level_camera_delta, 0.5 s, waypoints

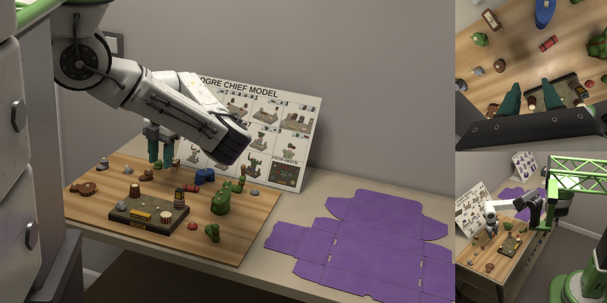R -144 696 1366, 0 100 -1, 82 0 -58, 44. Base. Camera 1651, 3 43 90, 100 -7 0

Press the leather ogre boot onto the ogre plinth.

R455534578501521500500 B500500500
